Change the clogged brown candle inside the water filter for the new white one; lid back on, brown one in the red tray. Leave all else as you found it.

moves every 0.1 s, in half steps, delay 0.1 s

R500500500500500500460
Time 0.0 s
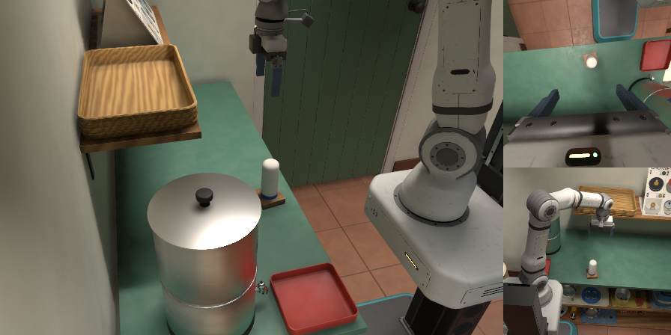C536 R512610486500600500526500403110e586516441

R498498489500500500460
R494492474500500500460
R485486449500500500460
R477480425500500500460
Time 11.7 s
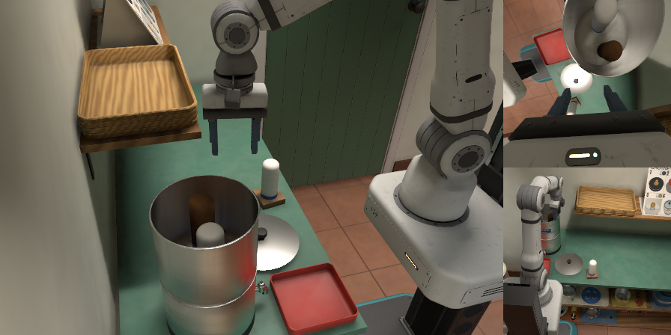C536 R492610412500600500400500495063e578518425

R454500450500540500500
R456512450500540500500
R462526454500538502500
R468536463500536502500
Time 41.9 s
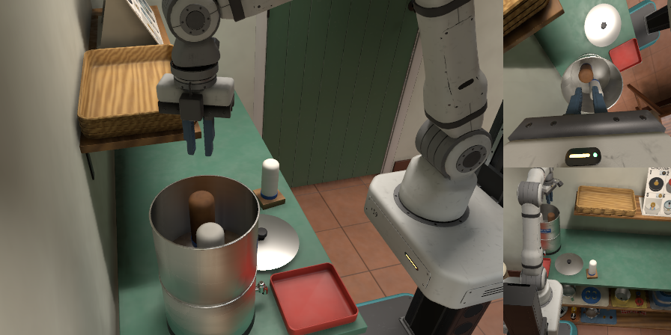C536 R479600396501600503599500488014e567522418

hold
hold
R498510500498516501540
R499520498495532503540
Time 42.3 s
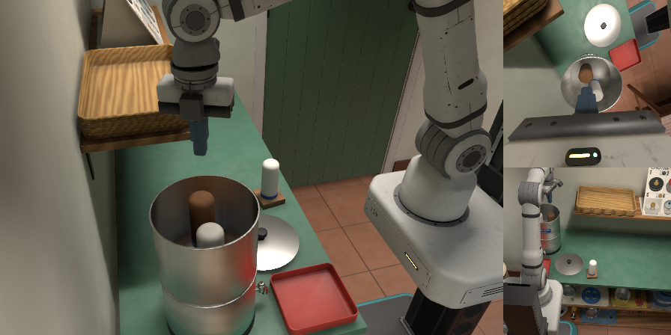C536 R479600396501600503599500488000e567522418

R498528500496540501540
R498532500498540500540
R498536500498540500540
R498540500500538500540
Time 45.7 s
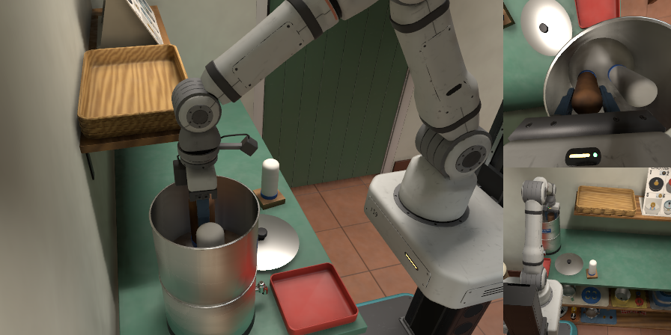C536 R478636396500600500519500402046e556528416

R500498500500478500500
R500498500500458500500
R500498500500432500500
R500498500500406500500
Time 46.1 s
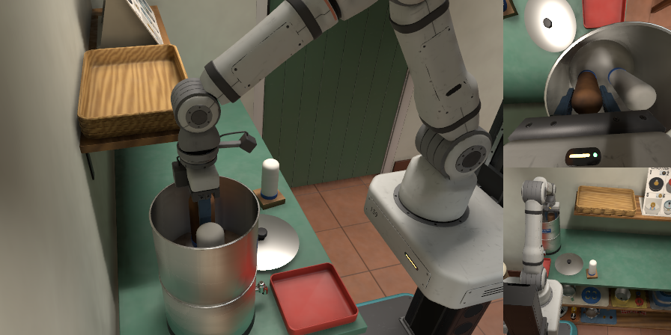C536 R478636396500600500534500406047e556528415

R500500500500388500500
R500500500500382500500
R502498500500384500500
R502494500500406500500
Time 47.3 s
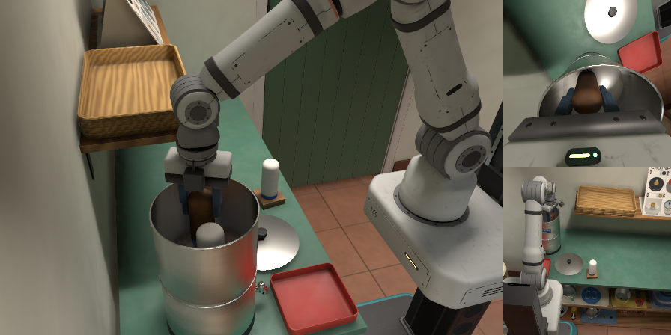C536 R478635396500600500599500488046e556528416

R502426500
R500402500
R500386500
R502380500
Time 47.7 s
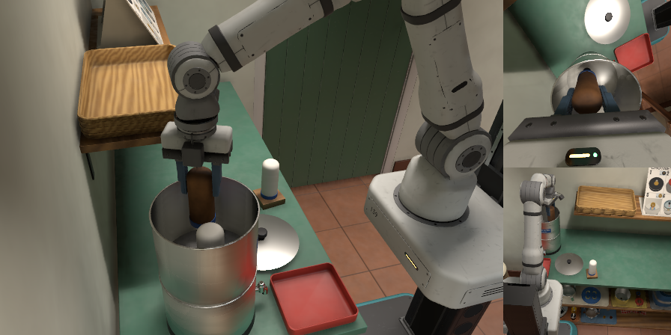C536 R478622396500600500599500488046e561525417

R508388502504500499500
R518402502511500498500
R549424500519502496500
R584444500528504496500
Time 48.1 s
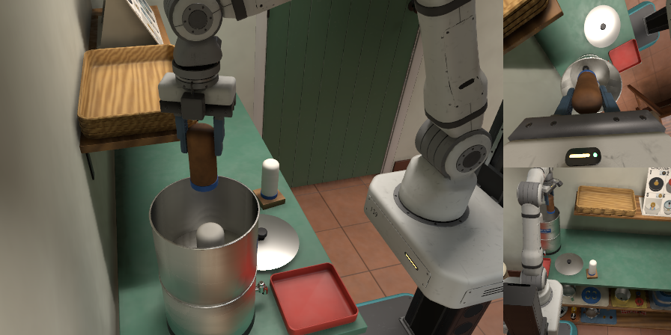C536 R481598396501600505599500488046e568522418

R612474498534506496500
R616504497534506494500
R609538493535506492500
R600562493535504492500
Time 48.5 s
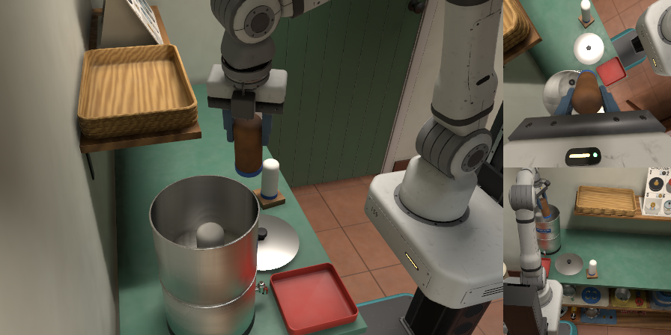C536 R502594395504596527599500484046e581517418

R591578491535504492500
R582586491534506494500
R572592491535506492500
R566598491535506492500
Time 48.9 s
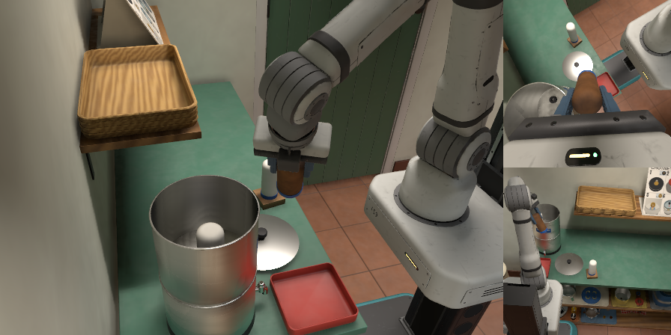C536 R518607394509588547598500481046e584517414

R558600491535506492500
R551602492533506491500
R543604492533504491500
R535606492533504491500
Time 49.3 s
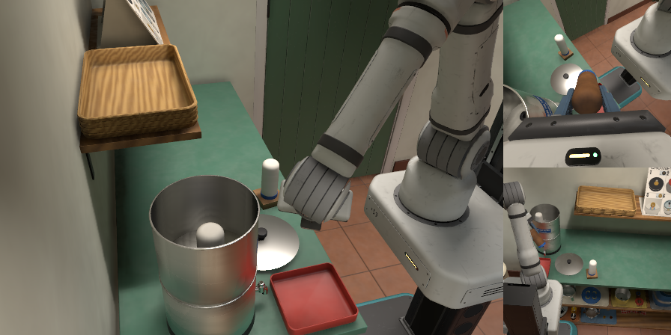C536 R531630392516571568597500477046e574523400

R524610493533506491500
R515610495533506491500
R509612498533506490500
R504610499533504490500
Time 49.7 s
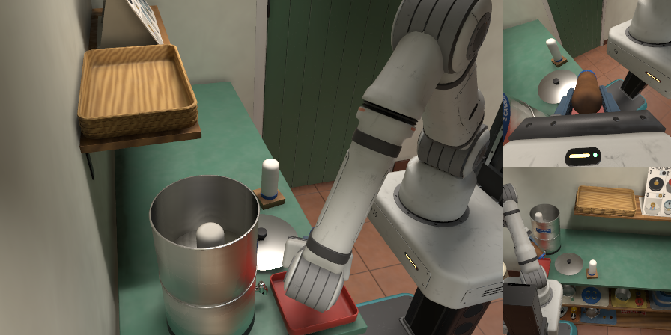C536 R536653391523552582596500474046e559540380

R502606500533504491500
R501600502529504492500
R501578502522504493500
R502552500515502495500
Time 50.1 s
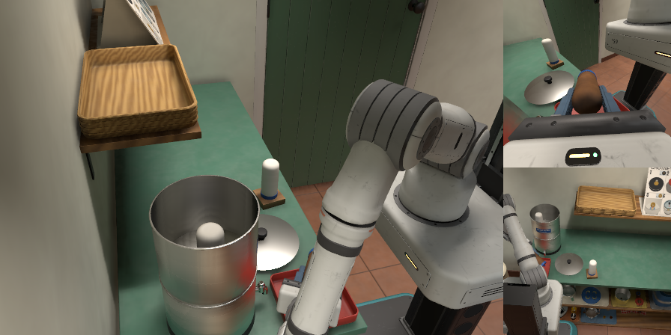C536 R537672391527533590596500471046e546566364

R500526500
R502508500502500499500
hold
hold
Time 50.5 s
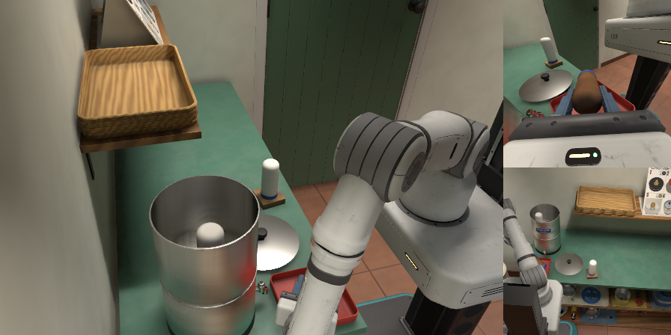C536 R537679391529526592595500470046e543576361

hold
R498512500
R499526498
R499534498
R500532498
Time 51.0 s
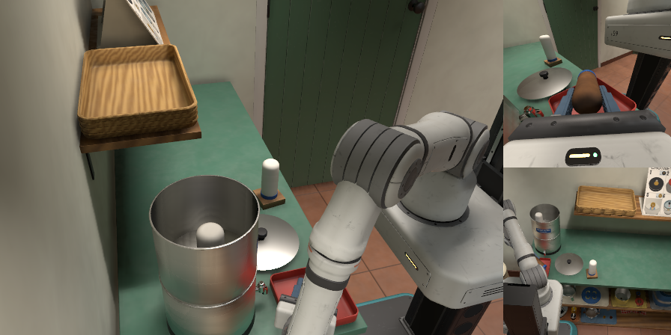C536 R536683391529526592595500470046e542579360

R500526500
R500522500
R500514500
hold
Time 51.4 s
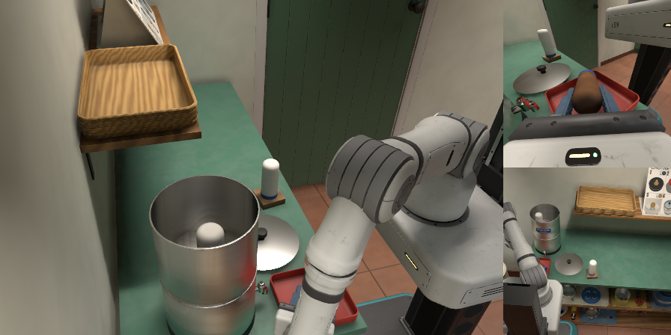C536 R536688391529526592595500470046e541584359

hold
hold
R500498500500500500512
hold
hold
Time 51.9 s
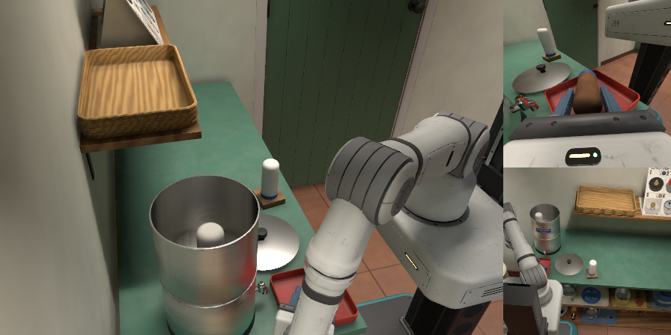C536 R536688391529526592595500470054e541584359

hold
hold
hold
R500484502500500500510
R501462502
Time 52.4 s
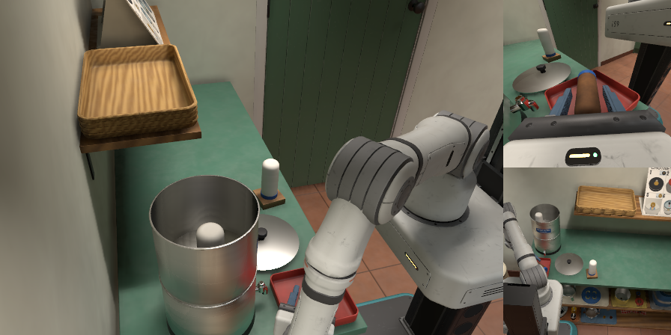C536 R536688391529526592595500470058e541584359

R503434505493502502500
R506414508484502506500
R512400519475502508500
R515398532471502509500
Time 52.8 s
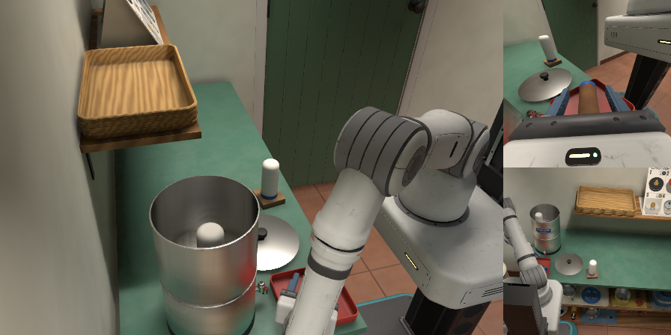C536 R537677392529531590595500469068e544571363

R514402546469504511500
R507410557469504511500
R497420571469502511500
R489434582469502511500
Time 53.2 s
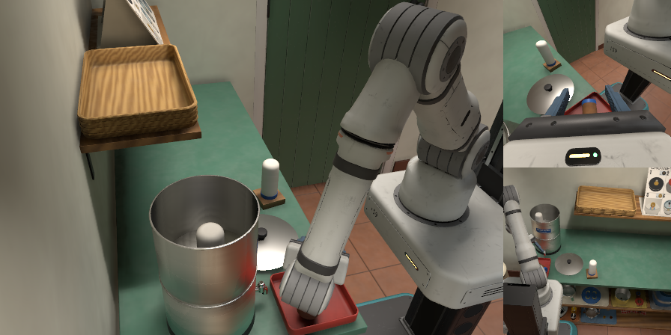C536 R539657400528552581594500467068e554543381

R480448592469504511500
R470462598469504511500
R466474601468502513500
R461482602470502513500
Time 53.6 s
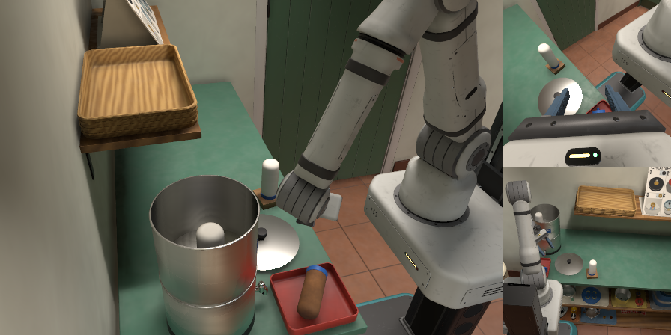C536 R535646418525571566594500465068e565526405

R461488604470502513500
R459494603470502513500
R460496606468502513500
R462498606468502513500
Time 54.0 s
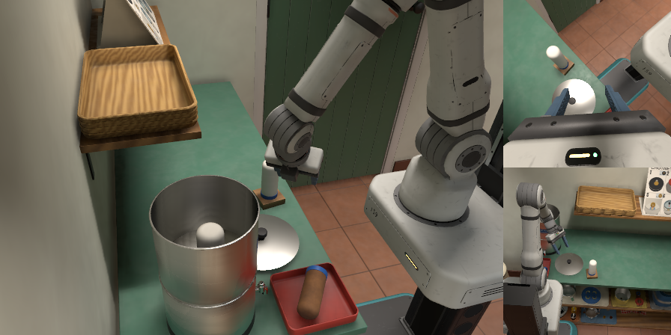C536 R528643439519586548593500463068e574519422

R466502607470502513500
R470508606470502513500
R475516605470502513500
R479528604470502513500
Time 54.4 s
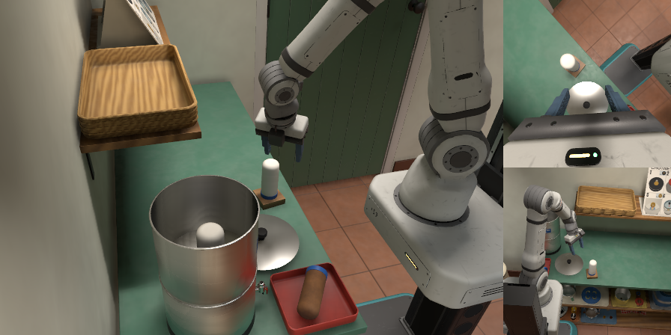C536 R522644460512596527592500462068e577518434

R481546594472502514500
R484558576472502512500
R486558548479502509500
R492546525486502507500
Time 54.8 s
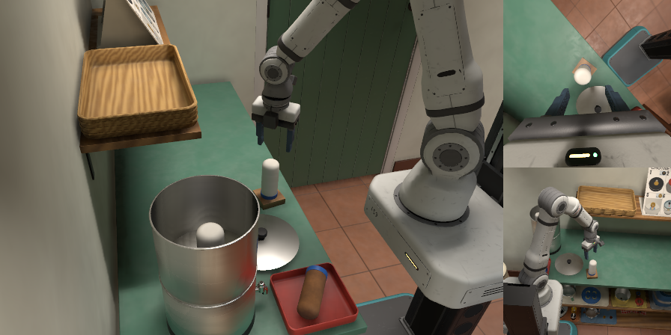C536 R518652479503600507592500460068e570522447

R496526507
R500510502498500501500
hold
hold
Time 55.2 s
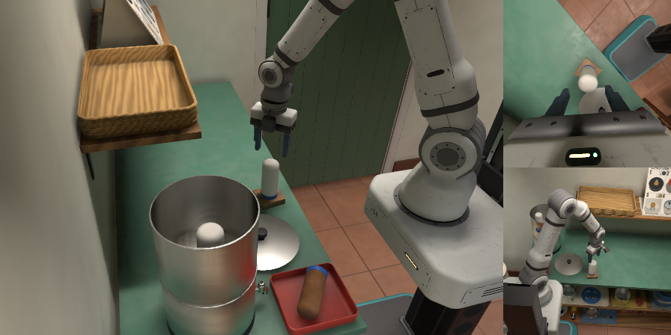C536 R517658482500600500591500459068e566525453

hold
R499514498
R499530498
R500554498
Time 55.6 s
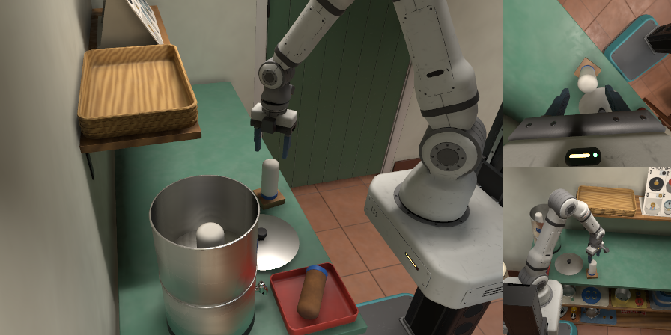C536 R517660482500600500591500459068e565525453

R500566498
R502566499
R500556500
R500542500
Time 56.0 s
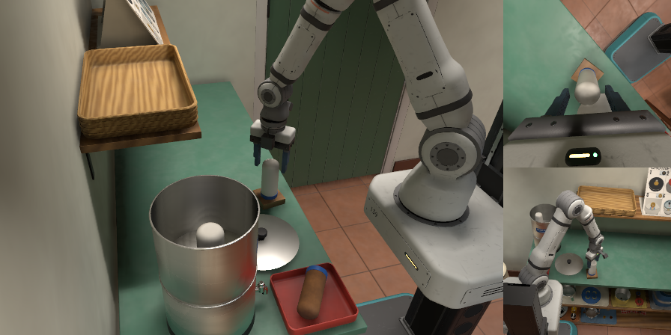C536 R517672482500600500591500460068e557531457

R500532500
R500516500
hold
hold
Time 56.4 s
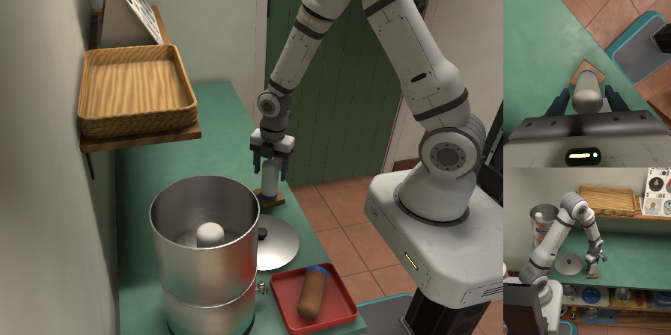C536 R517678482500600500591500460068e553535460

R500500500500500500460
R500500500500500500460
R500500500500500500460
R500500500500500500460
R500500500500500500460
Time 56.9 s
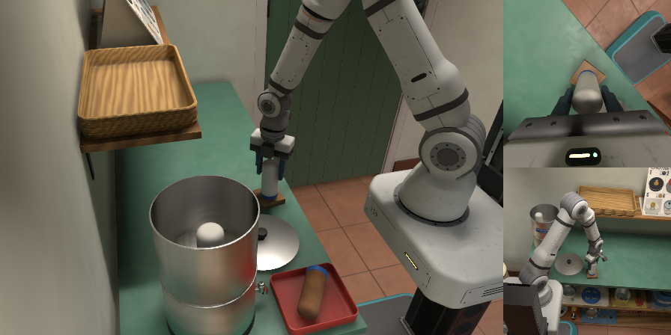C536 R517678482500600500591500460050e553535460

R500500500500500500490
R500500500500500500490
R500500500500500500490
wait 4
R500482500
R500464500500498500500
R497438495500488500500
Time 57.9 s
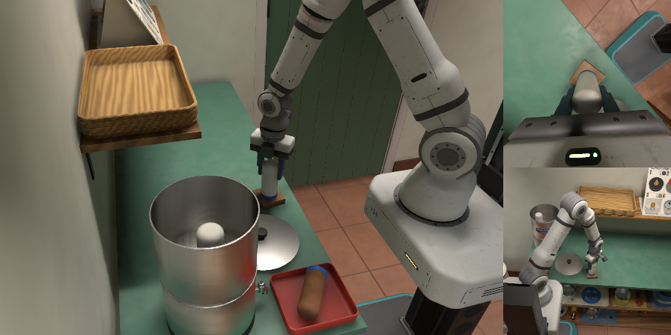C536 R517677482500600500591500460046e553535460

R497424487500476500500
R490414475500466500500
R486414464500462500500
R482418455500460500500
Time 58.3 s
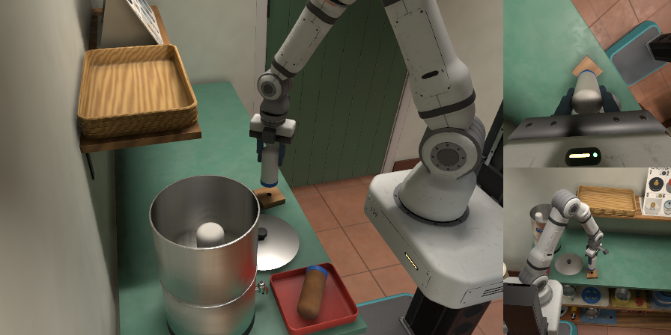C536 R516663479500600500596500473046e562527453

R482422448500460500500
R481424444500460500500
R479424441498460500500
R477426441498460500500
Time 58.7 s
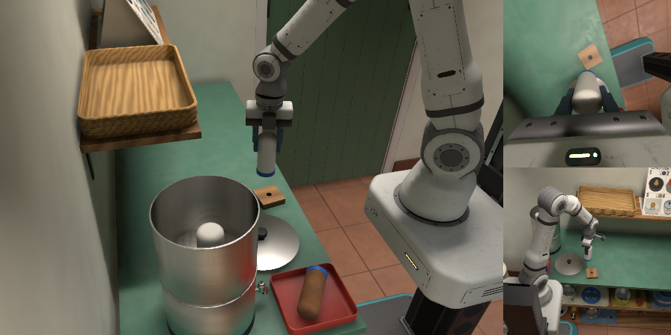C536 R512647469500600501600500501046e572521443

R477428441500462502500
R478430439500462502500
R478430439500460500500
R478432439498460500500
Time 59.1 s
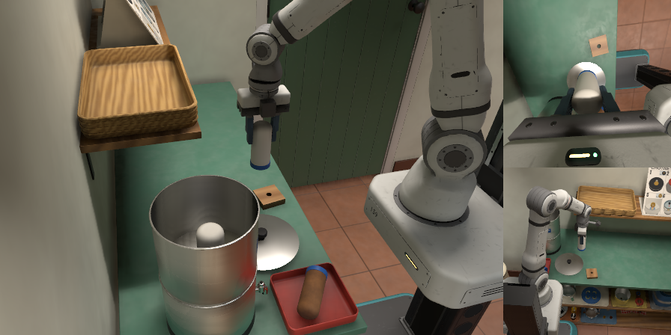C536 R508632457499600500596500528046e580517436

R476432437498460500500
R476432437500462500500
R474432436500462500500
R472434436500460500500
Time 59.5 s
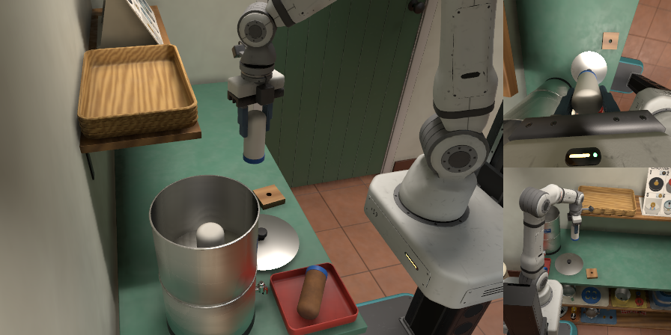C536 R503618445500600500584500554046e585516432

R472434436498460500500
R472434436498460500500
R470436435498462500500
R468440435500462500500
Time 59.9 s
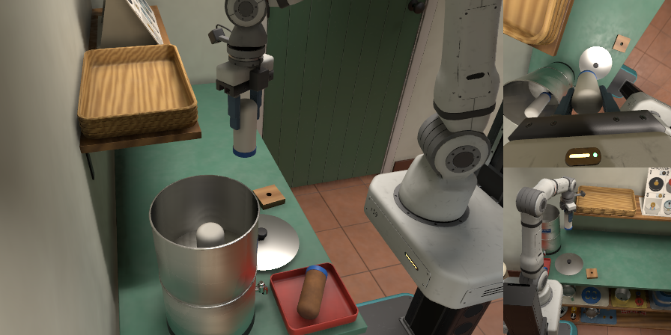C536 R497605431500600500566500575046e586516429

R467442432500460502500
R463446430500460502500
R462454427500460500500
R457472422500462500500
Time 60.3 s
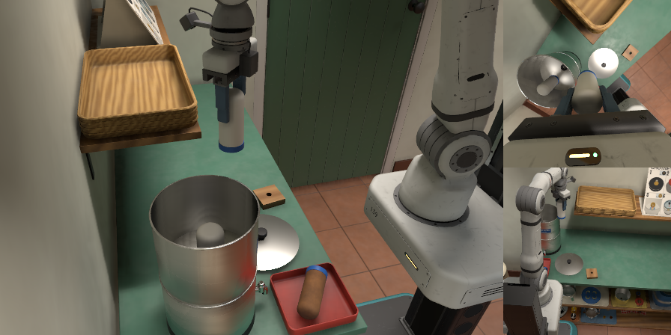C536 R491593418500600500543500590046e582517426

R456488419498462500500
R458510426498462500500
R464528438500464500500
R475540457500472502500
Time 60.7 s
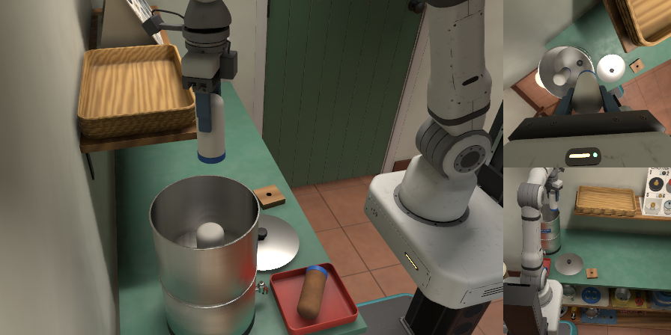C536 R482590402501600500517500598046e573520421

R487536476500480502500
R496522493
hold
R500498500498500500500
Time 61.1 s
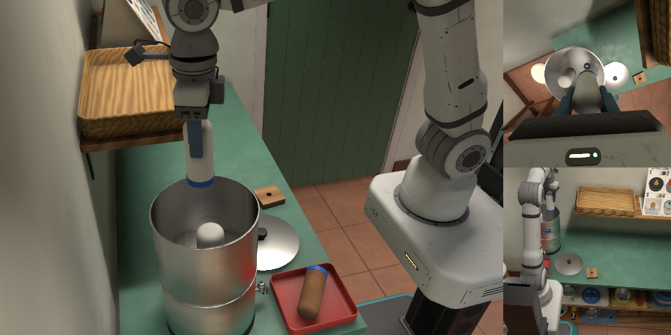C536 R478598396500600500502500600046e568522419

hold
R502498500500500500500
R500508500
R500526500
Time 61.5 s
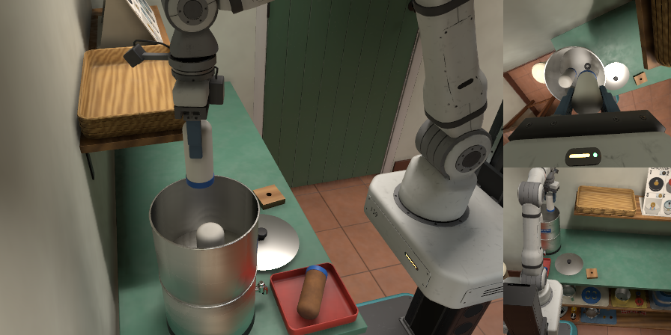C536 R478598396500600499502501600046e568522419

R500554500
R500582500
R502602500
R502612500
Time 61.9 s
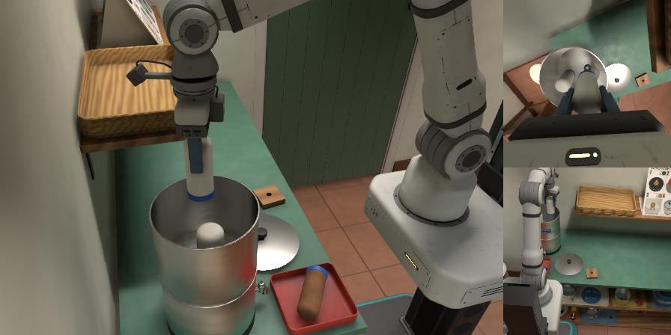C536 R478608396500600500502500600046e565523418

R501604502
R500588500
R500564500
R500540500
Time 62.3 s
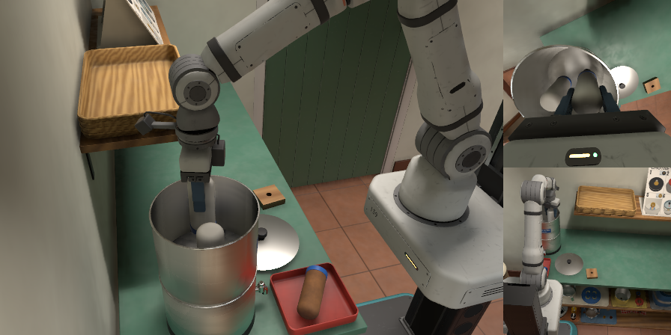C536 R478629396500600500502500600046e559526416

R500524500
R500520500
R502516500
hold
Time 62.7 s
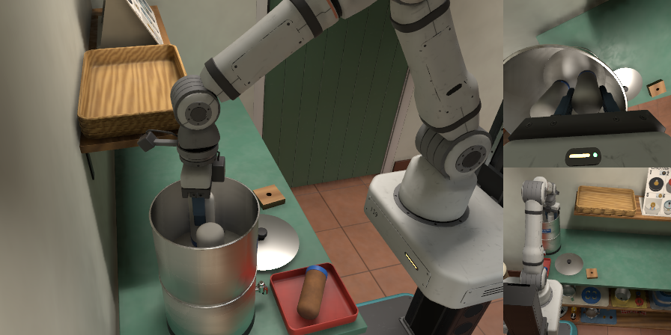C536 R478636396500600500502500600046e556528416

hold
R500504500500506500500
R500504500500516500500
R500504500500538500500
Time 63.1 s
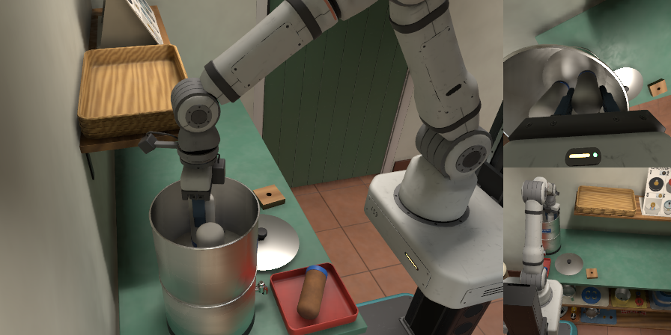C536 R478636396500600500505500600046e555528415

R500504500500562500500
R500504500500586500500
R500504500500604500500
R500504500500612500500
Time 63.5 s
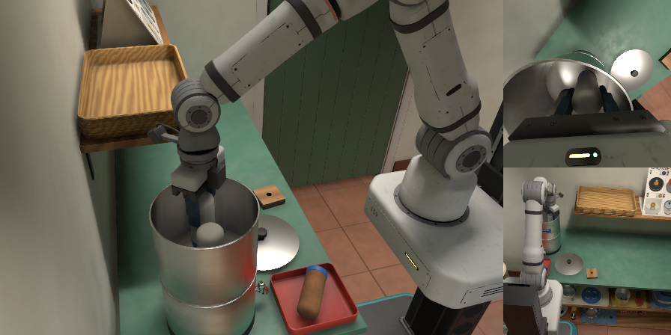C536 R478636396500600500541500591046e555528415

R500504500500614500500
R500502500500614500500
R500502500500616500500
R500502500500616500500
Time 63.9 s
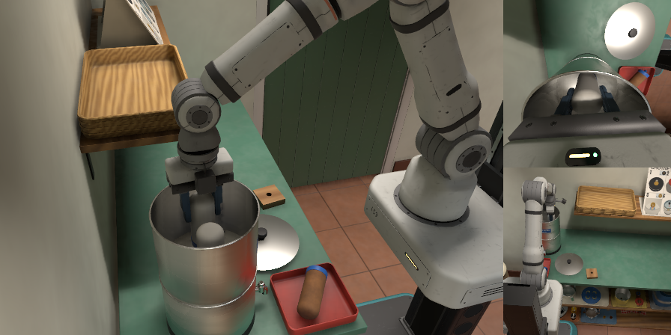C536 R478636396500600500596500527046e556528415

R500502500498614500500
R500502500498614500500
R500502500498614500500
R500502500498614500500
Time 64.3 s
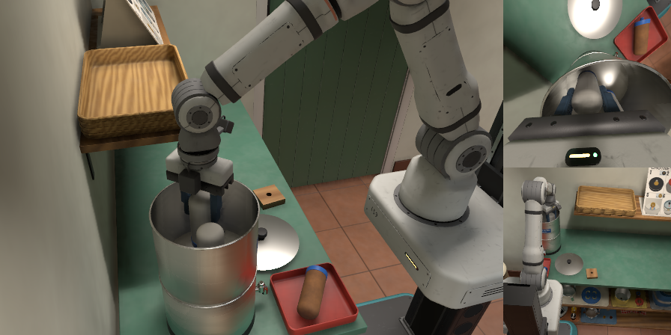C536 R478637396500600500591500459046e556528415

R500502500498614500500
R500502500498614500500
R500502500498616500500
R500502500498616500500
